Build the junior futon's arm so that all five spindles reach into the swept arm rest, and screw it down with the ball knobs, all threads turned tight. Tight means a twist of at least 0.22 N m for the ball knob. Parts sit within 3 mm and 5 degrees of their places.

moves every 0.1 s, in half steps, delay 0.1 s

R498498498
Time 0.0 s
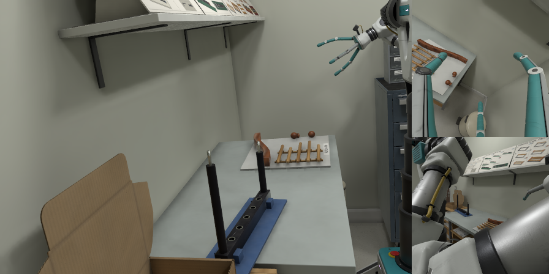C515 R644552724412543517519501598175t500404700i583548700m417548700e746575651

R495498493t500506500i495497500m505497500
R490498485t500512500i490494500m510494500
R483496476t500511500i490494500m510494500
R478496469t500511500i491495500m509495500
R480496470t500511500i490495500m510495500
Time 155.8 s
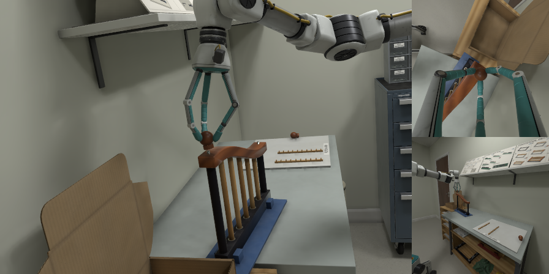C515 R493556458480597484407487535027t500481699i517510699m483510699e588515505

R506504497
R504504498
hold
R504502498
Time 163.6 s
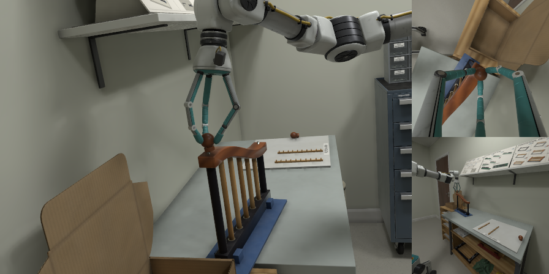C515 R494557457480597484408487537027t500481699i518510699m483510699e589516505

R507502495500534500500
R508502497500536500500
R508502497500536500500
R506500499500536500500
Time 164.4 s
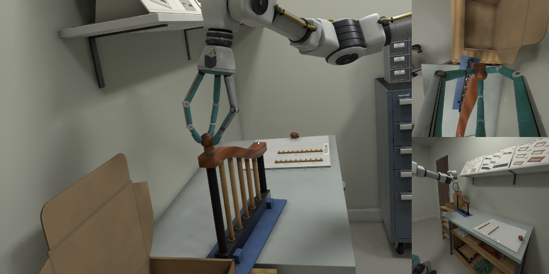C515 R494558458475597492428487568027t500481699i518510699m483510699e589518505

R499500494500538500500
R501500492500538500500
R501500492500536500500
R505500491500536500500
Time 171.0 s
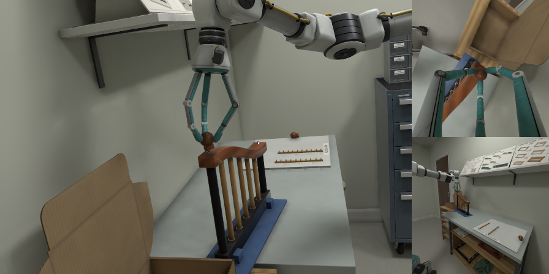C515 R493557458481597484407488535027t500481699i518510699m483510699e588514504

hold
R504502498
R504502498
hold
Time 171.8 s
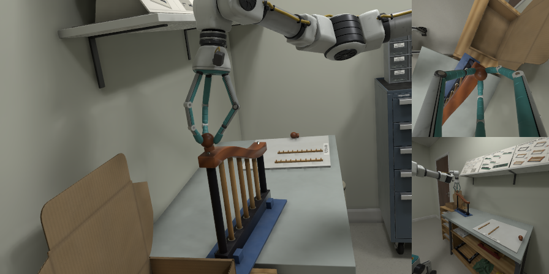C515 R494558458480597485409487539027t500481699i518510699m483510699e588515505

R505502495500570500500
R505502493500572500500
R505502493500572500500
R505502491500572500500
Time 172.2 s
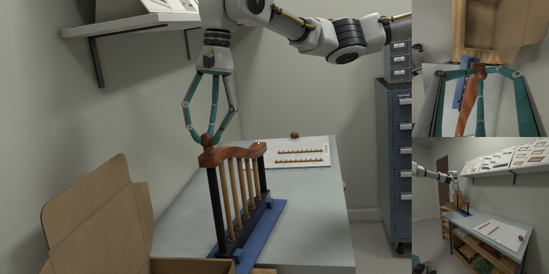C515 R493558458476597493429488569027t500481699i518510699m483510699e589517504

R503500494500570500500
R503496494500552500500e492490473
R503492496
R504490498t501511497i486491495
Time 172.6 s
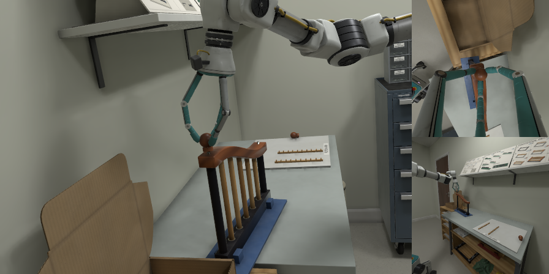C515 R493557458475597501456488589027t500481699i518510699m483510699e588518499

hold
hold
hold
hold
hold
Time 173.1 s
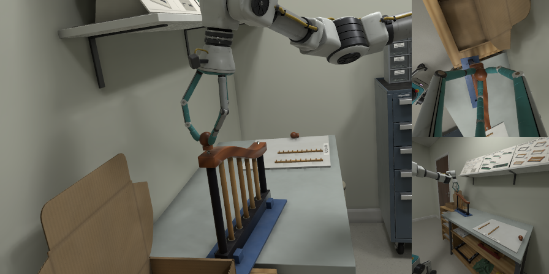C515 R493557458475597502459488590027t500481699i518510699m483510699e588517499

R504492498
R504488498
R504484498
R504484498t501510497i485491495
R504486499
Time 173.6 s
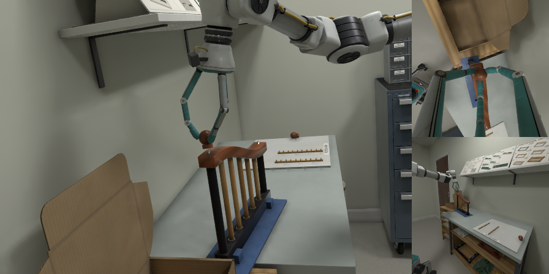C515 R493556458475597502459488590027t500481699i518510699m483510699e588516499

hold
hold
R504496498
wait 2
R502498502500478500500
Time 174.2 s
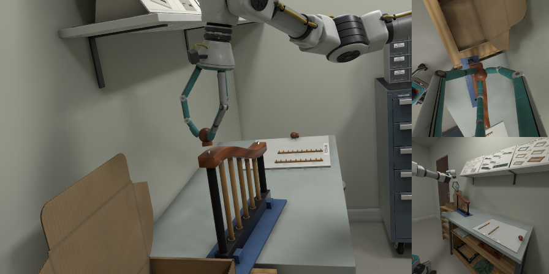C515 R493554458475597502459488590027t500481699i517510699m483510699e588516498

R501498506500456500500
R497496510500438500500
R498496514500432500500
R498496512500430500500
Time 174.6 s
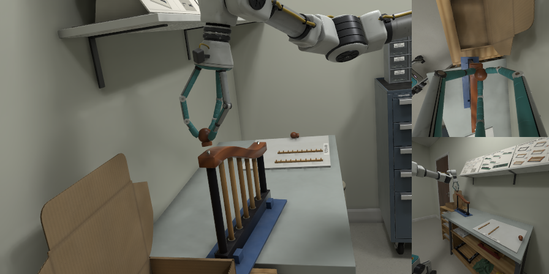C515 R493555458475597496440488579027t500481699i517510699m483510699e588515501

R497496510500428500500t501511497i486490495
R495496511500428500500
R495496511500432500500
R497498506500450500500
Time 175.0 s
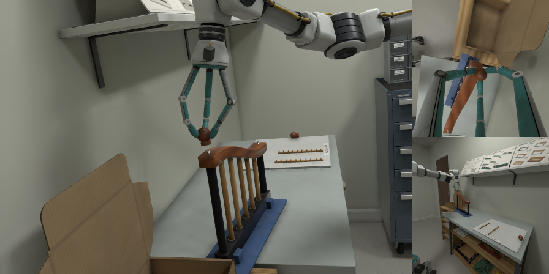C515 R492554460479597487414488550027t500481699i518510699m483510699e588514503

hold
hold
hold
hold
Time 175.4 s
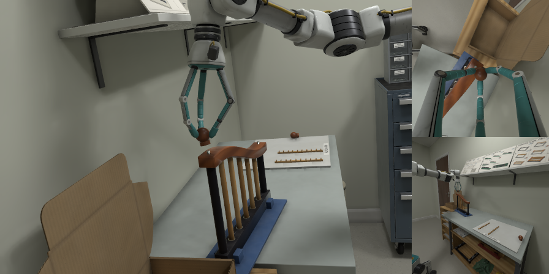C515 R491554460481597484407488535027t500481699i518510699m483510699e588512503

hold
R506498497
R507498495
R509500495
R511502493498500500500
R513504490t501510497i486489495m511495497
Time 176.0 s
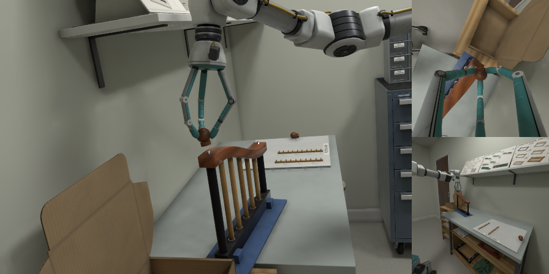C515 R492555460481597484407488535027t500481699i518510699m483510699e588512503

R513504488
R513504488498500498500
R511504489
R509506491
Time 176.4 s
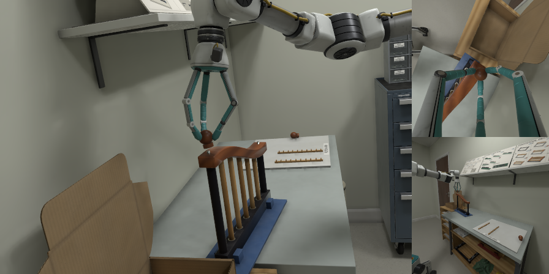C515 R493556459482597483407489535027t500481699i518510699m483510699e588514504

R507506493
R505506495
R504504498t501511497i486490495m511493496
R504504499
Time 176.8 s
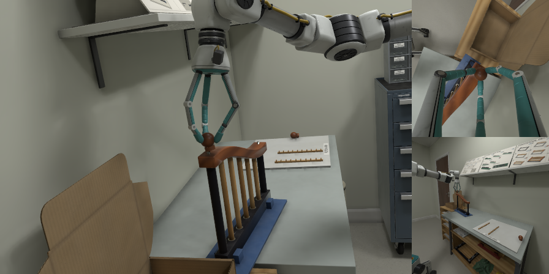C515 R494557458482597482407489535027t500481699i518510699m483510699e588515504

hold
hold
R502502498500510500500
R501502496500522500500e500500500
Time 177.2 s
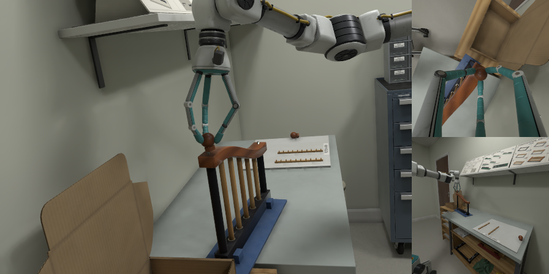C515 R494557458482597482407489535027t500481699i518510699m483510699e588515504

R503502494500530500500
R505502493500534500500
R507502493500536500500
R509502495500536500500
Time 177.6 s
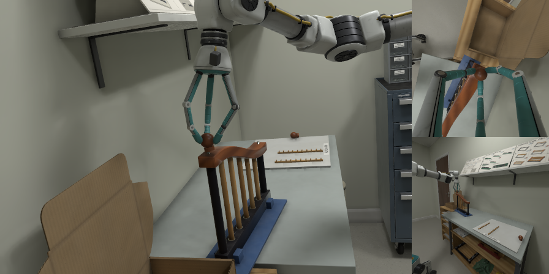C515 R494557458479597485413489549027t500481699i518510699m483510699e589516505

R510502497500536500500
R510502499500536500500
R508502499500536500500t501510497i485491495m510492497
R506502499500536500500
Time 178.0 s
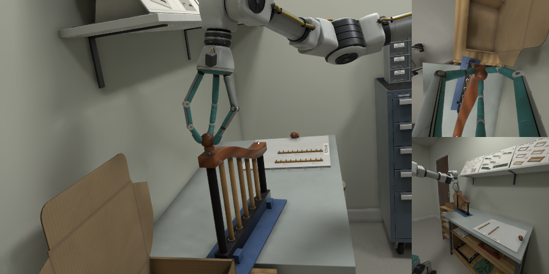C515 R494557458477597489425489565027t500481699i519510699m484511699e589517505

R502500500500536498500
R500502498500536498500
R499502496500538498500
R499502494500538500500
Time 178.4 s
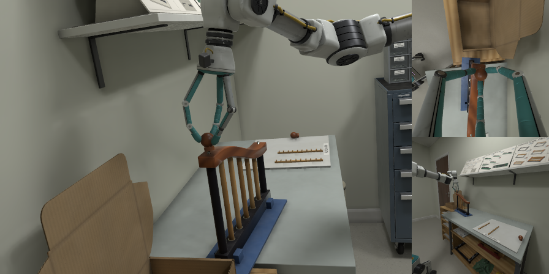C515 R494557458475597494438489578027t500481699i518510699m483510699e589518503

R501502494500538500500
R503500494500534500500
R505496493500526500500
R505490495
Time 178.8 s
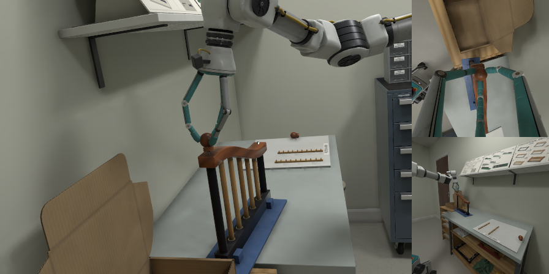C515 R494557458475597498455490589027t500481699i518510699m483510699e588519500

hold
R504490498
Rt501510497i484490494
hold
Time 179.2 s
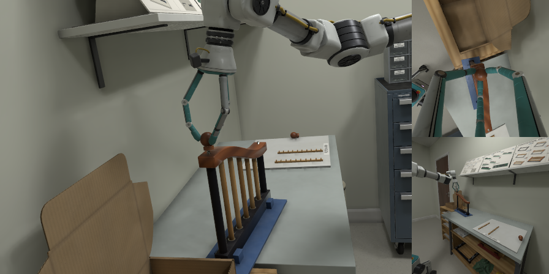C515 R494557457475597500459490591027t500481699i518510699m483510699e588518499

hold
Rt501510497i486490495m511493496
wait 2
R504494499
R504492499
R504486499e500488502
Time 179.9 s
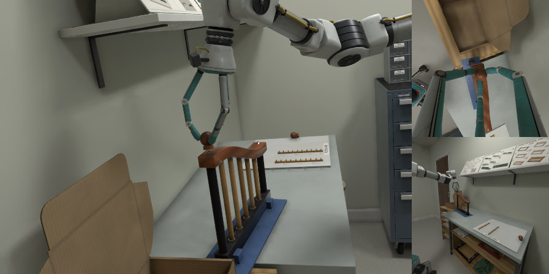C515 R494556457475597500459490591027t500481699i517510699m482509699e588518499

R504484498
R504484498
Rt501510497i486489494m512494496
hold
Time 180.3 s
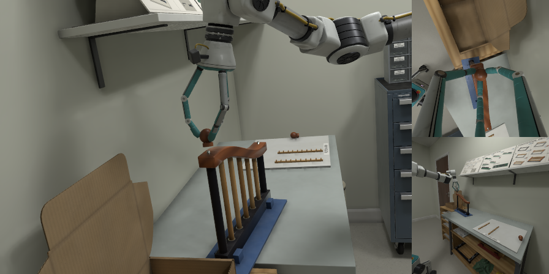C515 R494555457475597500459490591027t500481699i517510699m482509699e588517500

hold
R504496501500488500500
R502496504500478500500
R501496506500468500500
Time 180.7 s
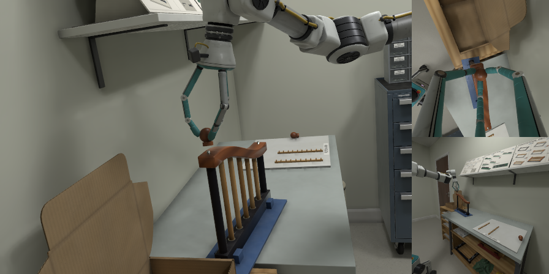C515 R494554457475597499458490590027t500481699i517510699m482510699e588516500

R501498506500466500500
R501498506500464500500
R501498504500464502500
R501496506500464502500
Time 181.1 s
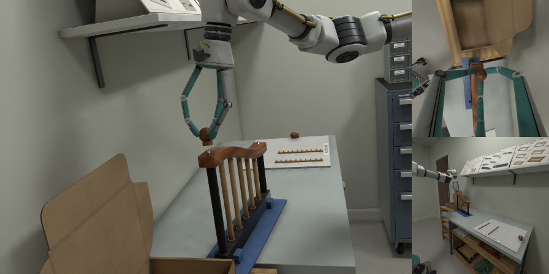C515 R493554458475597495443490581027t500481699i517510699m482510699e588516502

R501496506500464500500
R499496506500464500500
R499496506500464500500
R499498506500464500500
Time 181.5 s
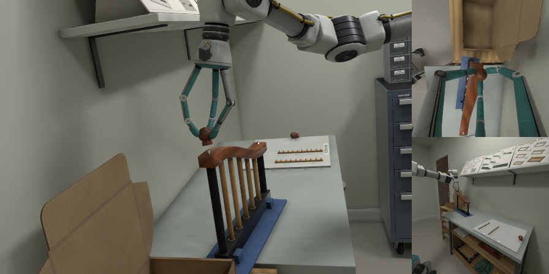C515 R493554459477597490428489569027t500481699i517510699m482510699e588515504

R501496506500464500500t501510497i487490495m512494496
R501496506500464500500
R501496504500466500500
R499498504500466502500
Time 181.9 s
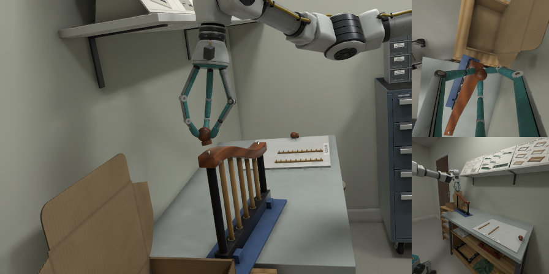C515 R493554460479597486416490553027t500481699i517510699m483510699e588514504

R499498504500466502500
R501498504500474502500
hold
hold
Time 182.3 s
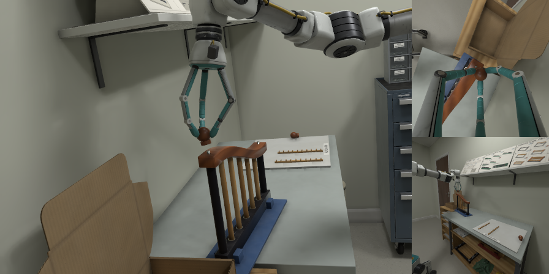C515 R492554461481597482408489537027t500481699i517510699m483510699e588513504

hold
R504496498
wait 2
R505498495
R507500493
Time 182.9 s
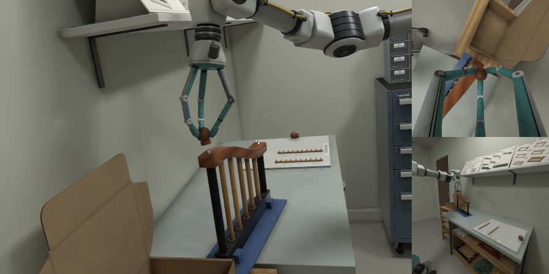C515 R492554461482597482407489535027t500481699i517510699m483510699e588513504

R509502491500500498500
R509504489
R510504485e499496496
R510504485
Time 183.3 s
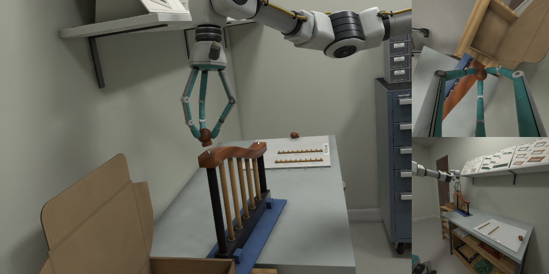C515 R492555460483597481407490535027t500481699i517510699m483510699e588513504

R510504487
R509504491
R507506493500500498500
R505506495
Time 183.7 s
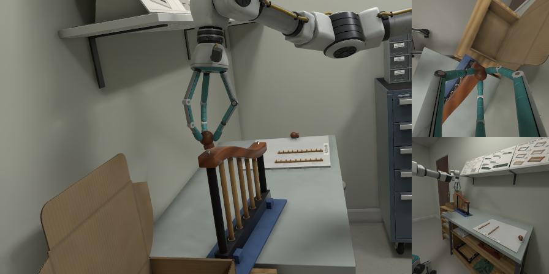C515 R493556458483597481407490535027t500481699i517510699m483510699e588513504

R505506495
R504506498
hold
hold
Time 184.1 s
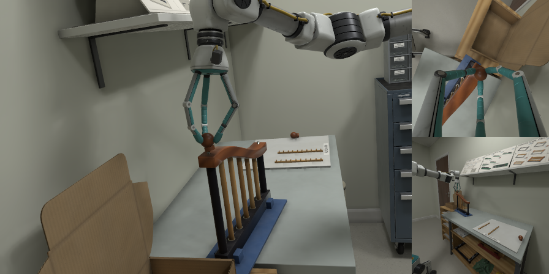C515 R494557458483597481407491535027t500481699i518510699m483510699e588514504

hold
R505502495500512500500
R507502495500522500500
R509502495500532500500
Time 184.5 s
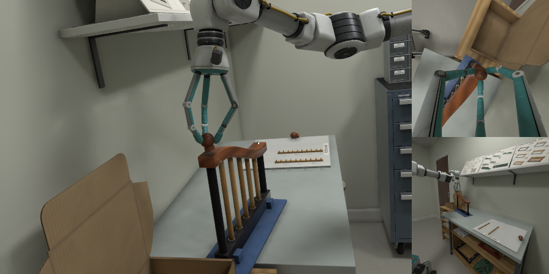C515 R494557458483597482408491537027t500481699i518510699m483510699e588514504

R508502497500534500500
R508502499500536500500
R506502499500536500500t501510497i485491495m510492496
R504502499500536500500
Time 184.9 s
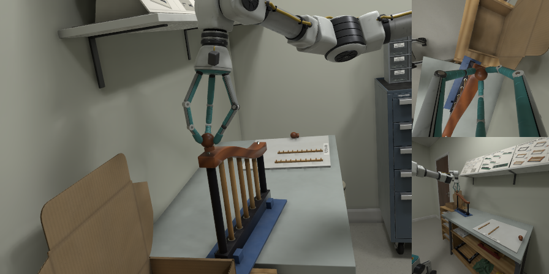C515 R494557457479597485416490553027t500481699i519509699m484511699e589516505

R502502500500536500500
R500502498500536500500
R499502496500536500500
R501502492502538500500t501510497i484492495m509492496
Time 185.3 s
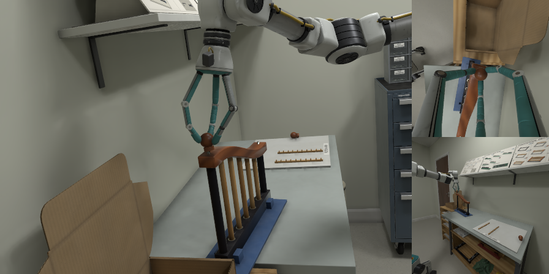C515 R494557458477597489428490568027t500481699i519509699m484510698e589517504

R501502492502538500500
R503500490500536500500
R505500491500536500500
R507500493500536500500
